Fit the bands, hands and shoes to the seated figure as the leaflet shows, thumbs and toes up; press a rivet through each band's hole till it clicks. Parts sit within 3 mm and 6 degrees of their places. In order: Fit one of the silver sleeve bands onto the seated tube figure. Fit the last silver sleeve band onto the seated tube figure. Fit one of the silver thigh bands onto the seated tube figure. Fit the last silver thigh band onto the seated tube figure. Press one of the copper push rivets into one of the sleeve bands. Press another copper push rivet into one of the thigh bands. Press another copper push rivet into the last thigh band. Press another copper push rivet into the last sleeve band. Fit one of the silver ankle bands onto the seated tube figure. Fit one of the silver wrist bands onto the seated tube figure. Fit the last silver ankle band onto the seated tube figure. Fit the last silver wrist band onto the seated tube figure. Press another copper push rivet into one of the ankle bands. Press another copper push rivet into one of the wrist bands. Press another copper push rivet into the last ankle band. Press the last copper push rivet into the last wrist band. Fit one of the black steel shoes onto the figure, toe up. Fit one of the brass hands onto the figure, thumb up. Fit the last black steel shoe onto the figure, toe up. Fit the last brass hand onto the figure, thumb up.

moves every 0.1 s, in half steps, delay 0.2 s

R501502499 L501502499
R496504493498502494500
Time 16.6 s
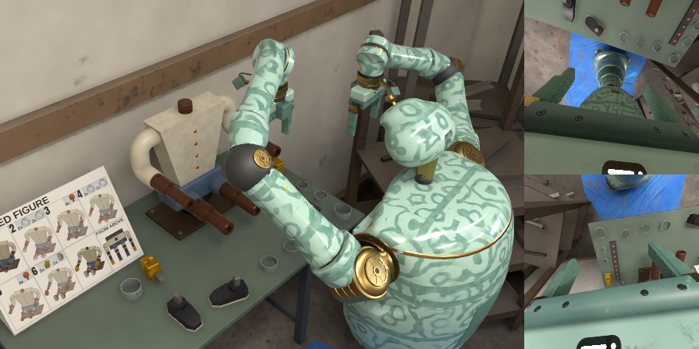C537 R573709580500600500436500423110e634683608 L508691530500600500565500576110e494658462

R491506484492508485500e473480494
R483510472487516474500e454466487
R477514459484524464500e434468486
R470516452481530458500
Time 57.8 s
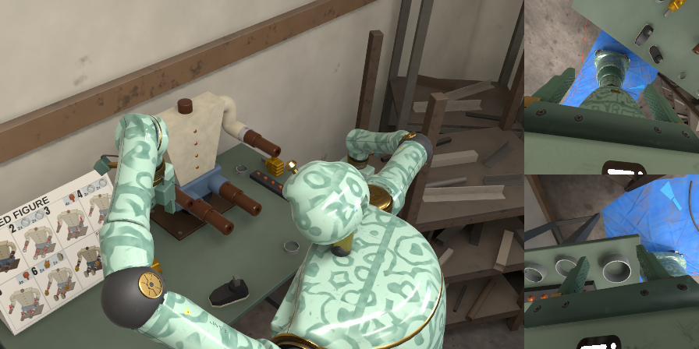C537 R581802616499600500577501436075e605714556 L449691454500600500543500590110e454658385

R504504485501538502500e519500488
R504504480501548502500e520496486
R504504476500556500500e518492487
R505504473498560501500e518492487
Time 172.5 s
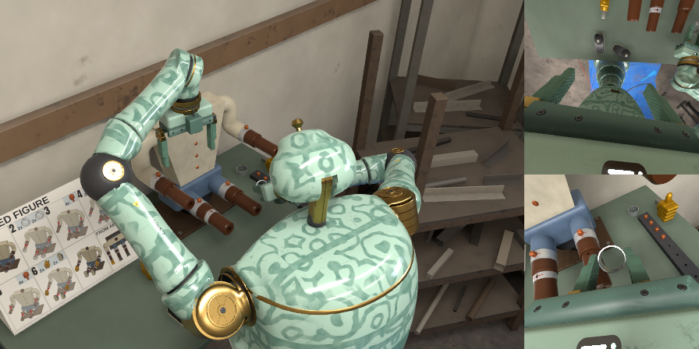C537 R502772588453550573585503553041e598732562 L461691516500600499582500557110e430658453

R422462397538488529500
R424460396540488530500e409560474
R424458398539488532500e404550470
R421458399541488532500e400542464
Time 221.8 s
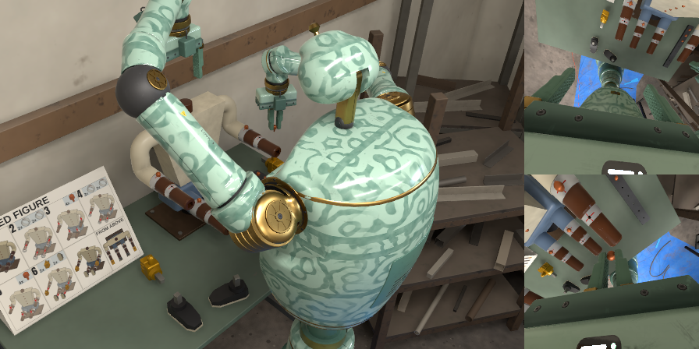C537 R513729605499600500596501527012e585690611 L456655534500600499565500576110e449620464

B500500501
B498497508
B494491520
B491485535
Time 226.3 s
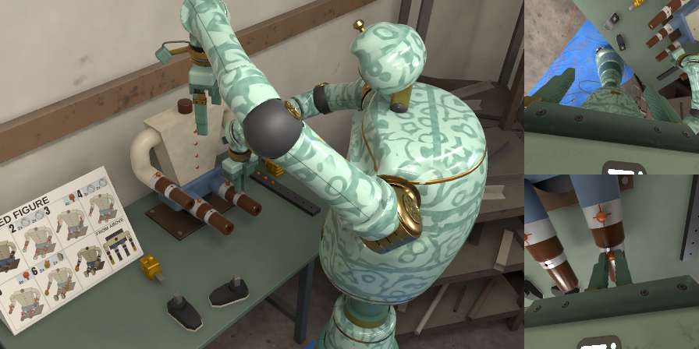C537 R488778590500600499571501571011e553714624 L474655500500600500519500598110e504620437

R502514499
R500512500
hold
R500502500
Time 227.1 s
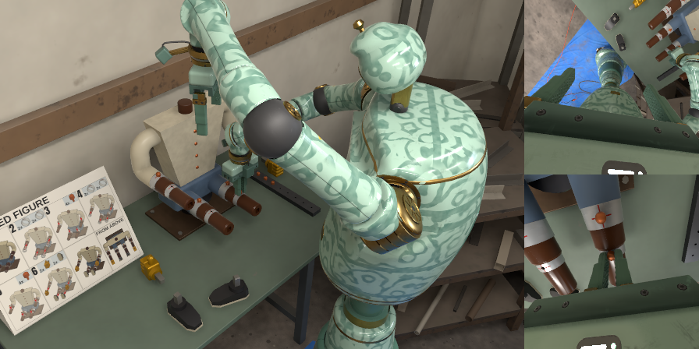C537 R488781590500600499571501571011e553715623 L475655500500600500519500598110e504620437

hold
R500504500
R500508500
R500514500
R502516499
R502520499
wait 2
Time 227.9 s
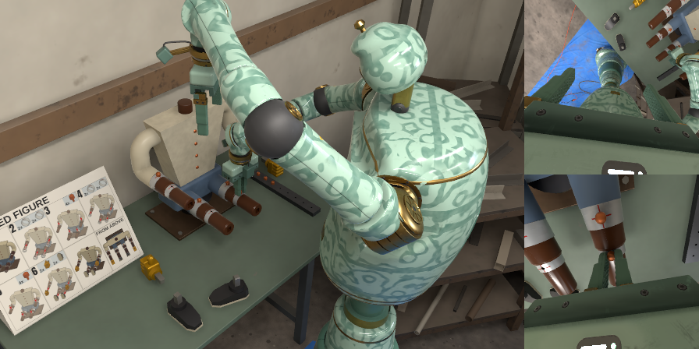C537 R488781590499600499571501571011e553715623 L475655500500600500519500598110e504620437

R500516500
hold
R500514500
R500506500
R500496500
R500494500
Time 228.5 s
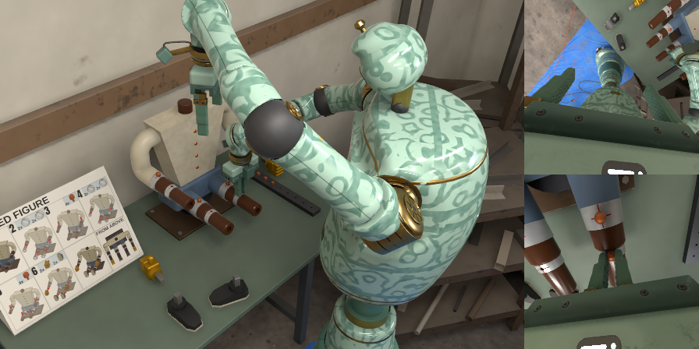C537 R488781590499600499571501571012e553716623 L475655500500600500519500598110e504620437

hold
hold
hold
R500494500500500500510
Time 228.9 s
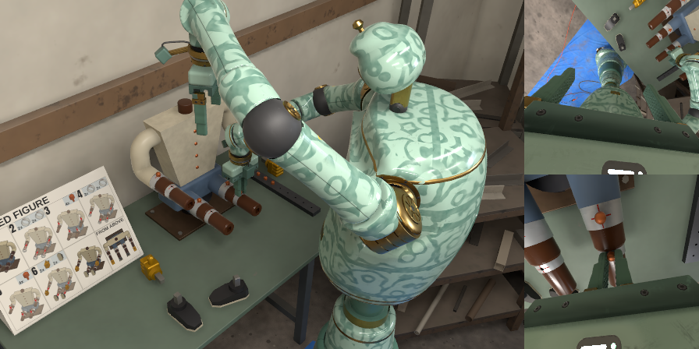C537 R488781590500600498571501571012e553716623 L474655500500600500519500598110e504620437

R500492500
R502488499
R502488499
R503474501
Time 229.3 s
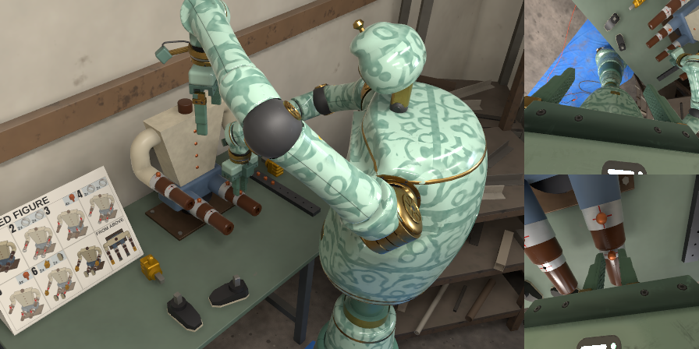C537 R488780590499600498571501571022e553715623 L474655500500600500519500598110e504620437

R501462502
R500472500
R502492499
hold
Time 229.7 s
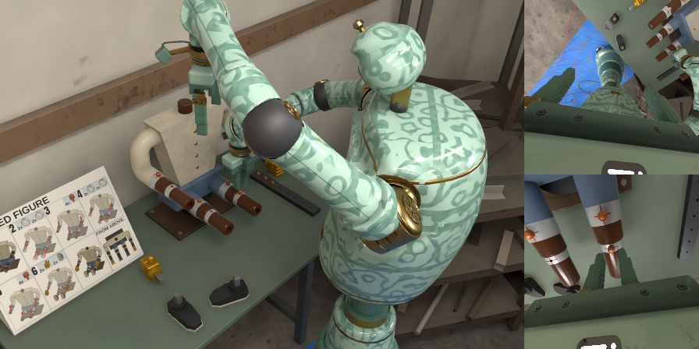C537 R488773591499600499571501571022e553712625 L474655500500600500519500598110e504620437

hold
R504482505497502503500
R508456510497502508500
R514428518494504511500
R520408526493506514500
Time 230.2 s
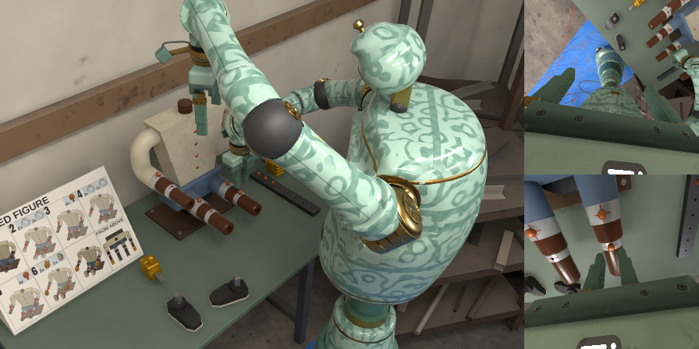C537 R488771591499600498571502571022e553711626 L474655500500600500519500598110e504620437

R528398536494510518500
R535400548496516517503
R545416568498526512500
R554440588500534506500
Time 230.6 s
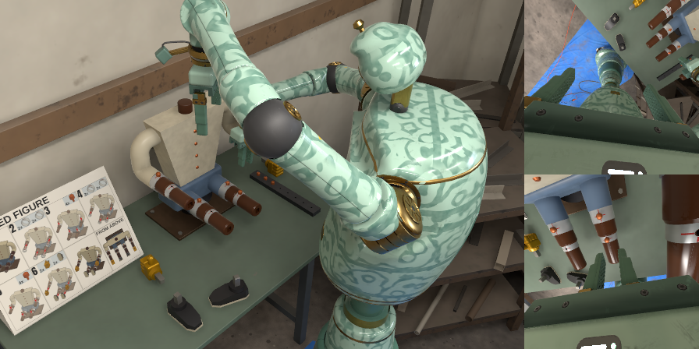C537 R492752597488599495573513567022e563700635 L474655500500600500519500598110e504620437

R558474604504542498500
R561504609505548491500
R560538603503550486500
R554564594500550485500
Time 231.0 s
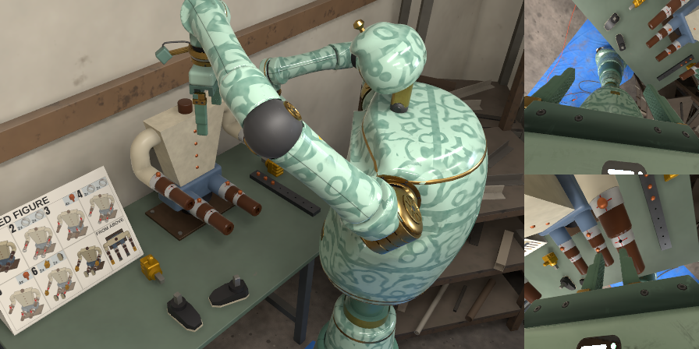C537 R503739614481598499586517548025e581683641 L475655500500600500519500598110e504620437

R539586577496546486500
R525604559493542488500
R513618538492538490500
R506626524495534493500
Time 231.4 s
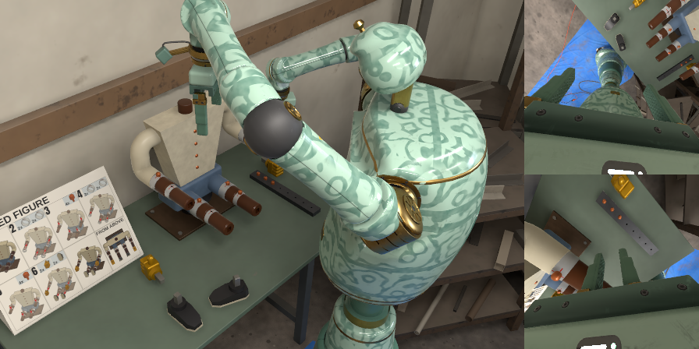C537 R513751634492600503599507514025e588678641 L475655500500600500519500598110e504620437

R501628513496530495500
R500626504497524497500
R498620501500520500500
R497610499501516502500
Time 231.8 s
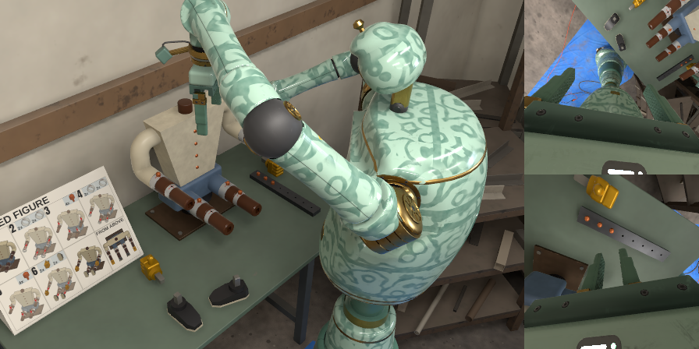C537 R515777641499600499599501487025e581691639 L474655500500600500519500598110e504620437

R497586499501510502500
R497560499503504501500
R498532496
hold
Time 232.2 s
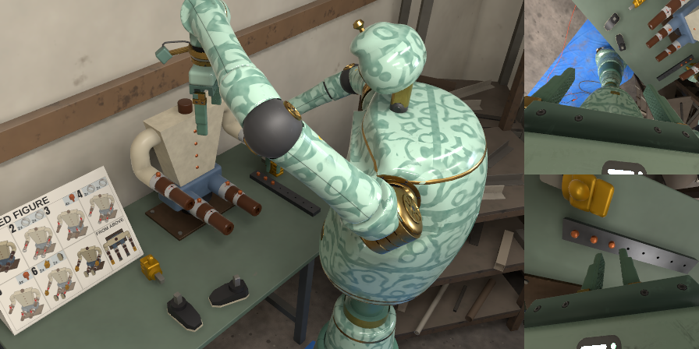C537 R515800641499600497597500475025e575705635 L474655500500600500519500598110e504620437

hold
hold
R499514498501500502500
R500528496
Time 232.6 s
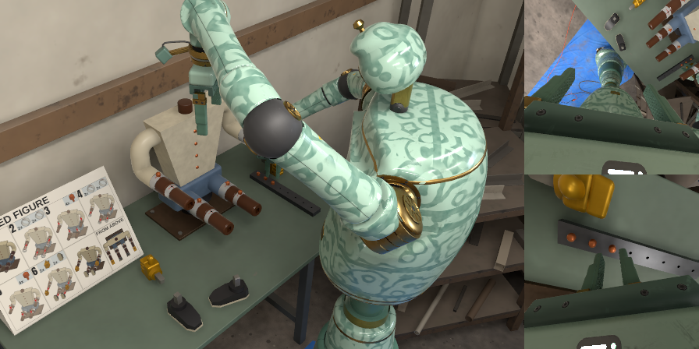C537 R515804641499600499597500474025e574707634 L474655500500600500519500598110e504620437

R500532496
R501528497
R500520500
R499514498
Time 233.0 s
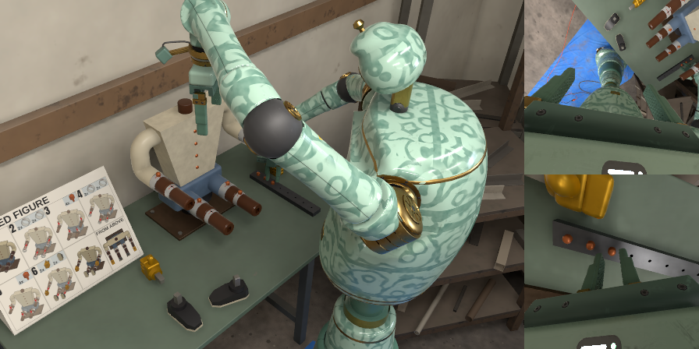C537 R515808640499600499597501474025e573710632 L474655500500600500519500598110e504620437

R500508500
hold
hold
R500502500500500500485
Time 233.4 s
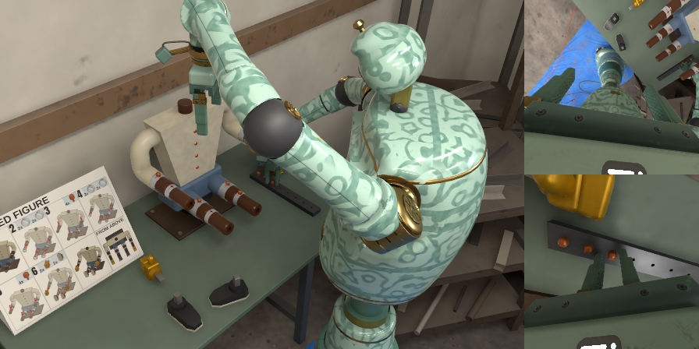C537 R515811640498600499597501474025e573712631 L474655500500600500519500598110e504620437

hold
hold
hold
hold
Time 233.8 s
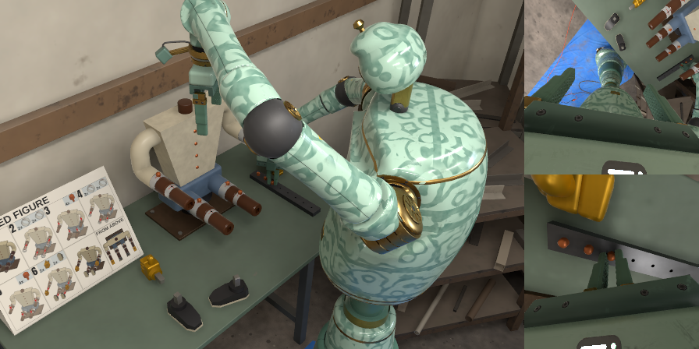C537 R515811640499600499597501474012e572712631 L474655500500600500519500598110e504620437

hold
R500480500
R502456499500498500500
R507430501497494499500
R514412503495486498500
R515394500492478497500
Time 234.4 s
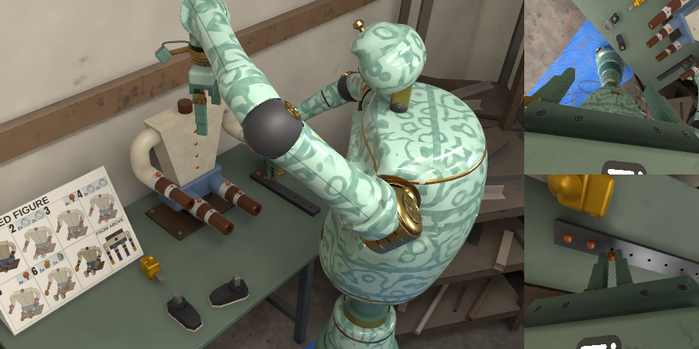C537 R515805640499600499597501475012e574709633 L474655500500600500519500598110e504620437

R512386493492470497500
R506382484494462496500
R497382477497458497500
R489384468498456496500
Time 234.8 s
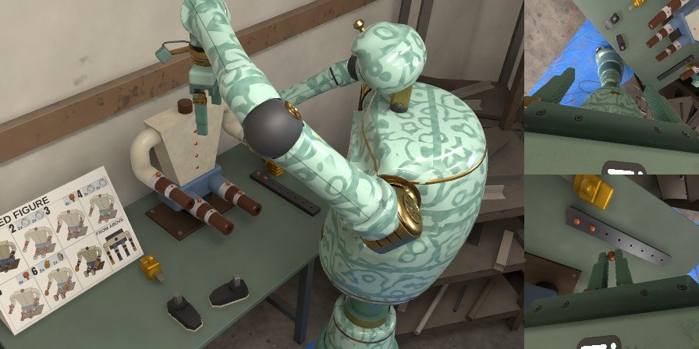C537 R518781640501600495600499494012e581694639 L475655500500600500519500598110e504620437

R481386460499452498500
R476392454499450503500
R470396450500448504500
R464408444502446504500
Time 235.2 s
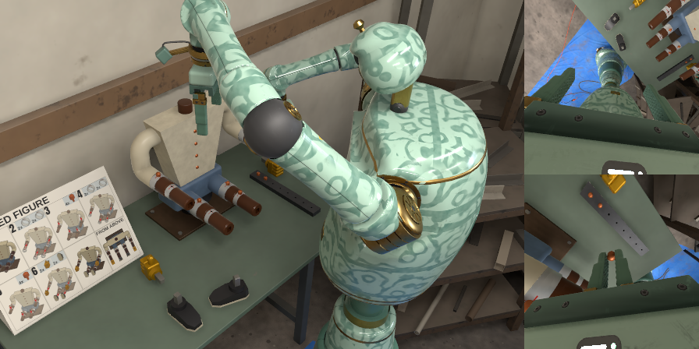C537 R515756633503600496596499527012e584684640 L474655500500600500519500598110e504620437

R456424440502446506500
R456448447502454506500
R462474460501464502500
R477500475500478500500
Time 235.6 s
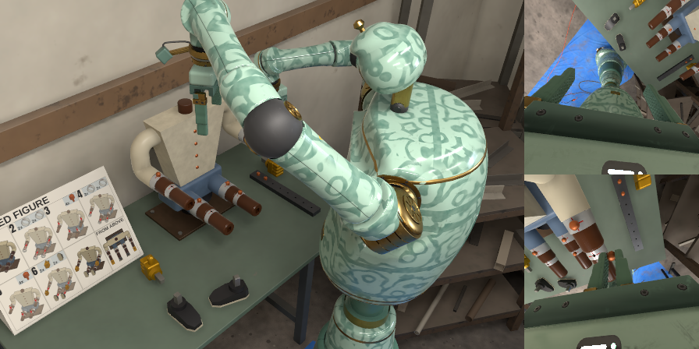C537 R507737621499600498579502562012e580684640 L475655500500600500519500598110e504620437

R488518488
R498518494500498500500
hold
hold
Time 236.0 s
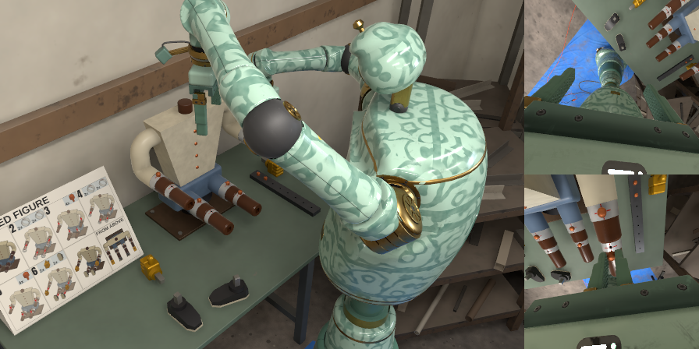C537 R503737616499600499570502572012e573689639 L474655500500600500519500598110e504620437

hold
R500504500500500500494
R500508500500500500494
R499512498500500500494
R499512498
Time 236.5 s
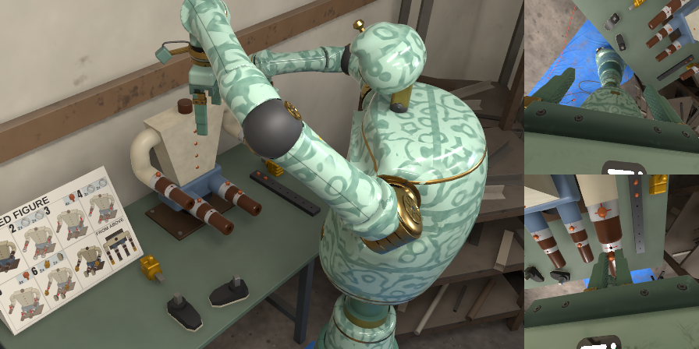C537 R503738616499600499570502572012e573689639 L474655500500600500519500598110e504620437

R499512498
R500512500
R500512500
R502512499
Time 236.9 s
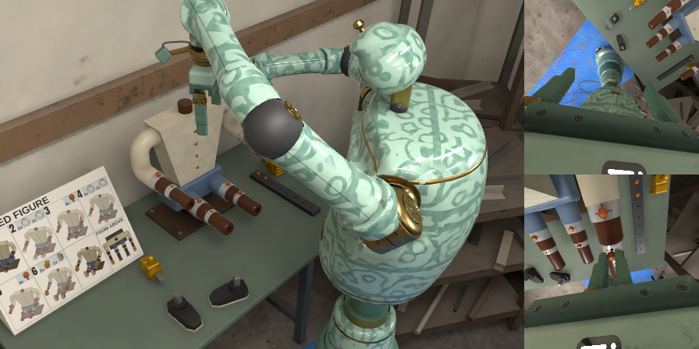C537 R502740616499600499570502572012e572690639 L474655500500600500519500598110e504620437

R502514499
R500514500
R500512500
R499512498
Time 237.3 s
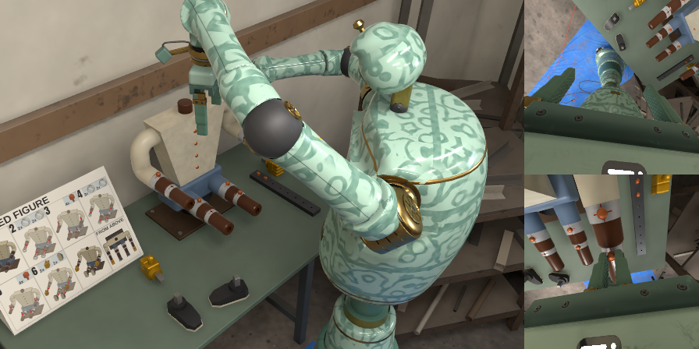C537 R503743616499600499570502572012e572691639 L474655500500600500519500598110e504620437

R499510498
hold
hold
hold
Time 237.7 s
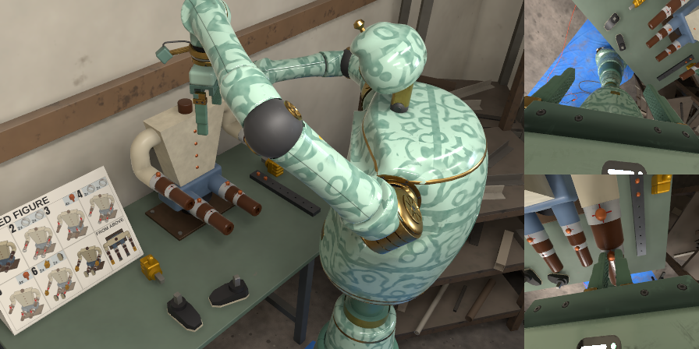C537 R503744616499600499570501572012e572692639 L475655500500600500519500598110e504620437

R499506498
hold
R499512498
R499516498
R499520498
R499522498
hold
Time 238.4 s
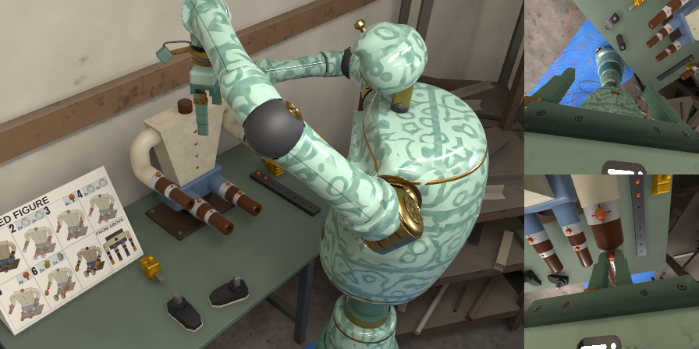C537 R503745616499600499570501572012e573692639 L475655500500600500519500598110e504620437

hold
R497518497
hold
R497514497
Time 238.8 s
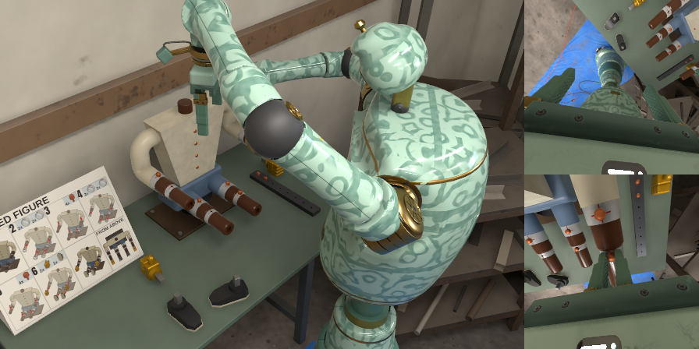C537 R503745616499600499570501572012e573692639 L475655500500600500519500598110e504620437

R497506499
R499496498
hold
R497494497
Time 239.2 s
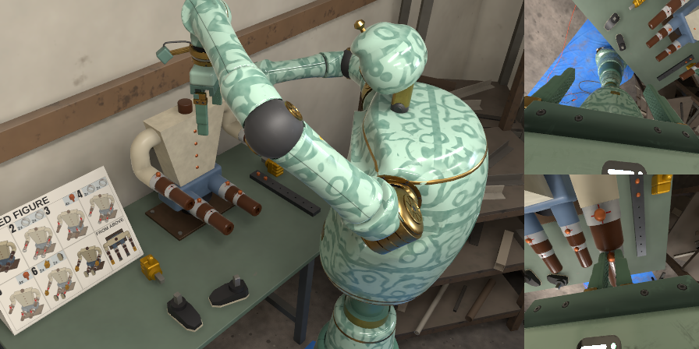C537 R503745616499600499570501572012e573692639 L475655500500600500519500598110e504620437

hold
hold
R497494499499500503510
R497492499
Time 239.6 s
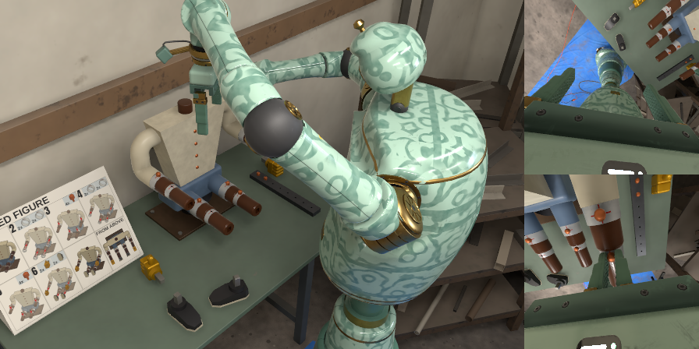C537 R503745616500600499570501572012e572692639 L475655501500600500519500598110e504620437

R497486499
R501484497500500500500
R502472499
R501462502
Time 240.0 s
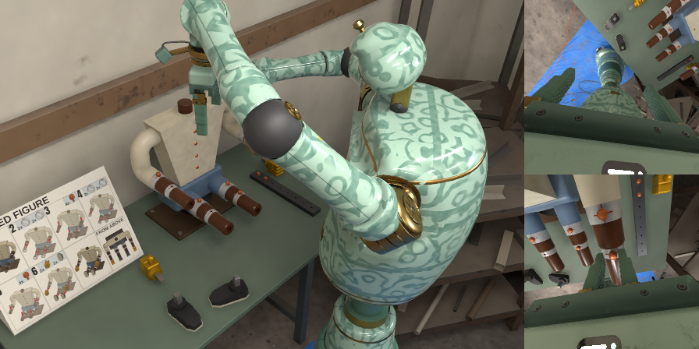C537 R502743616499600498570502572022e573691639 L474655500500600500519500598110e504620437

R501474502
R502492499
hold
R500502500
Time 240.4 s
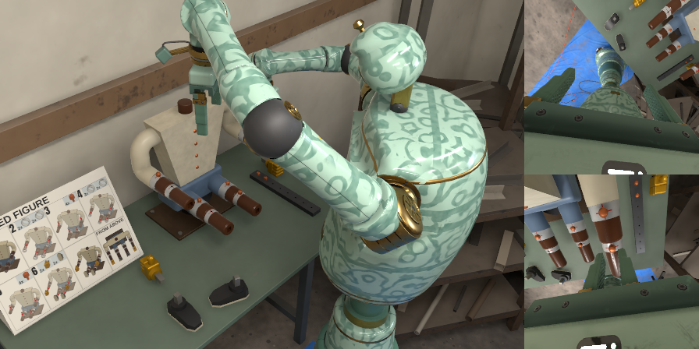C537 R503737616499600498570502572022e572689639 L474655500500600500519500598110e504620437

R500502504500502500500
R500500520500510500500
R502502540501522502500
R507514564501536502500
R515530583500546500503
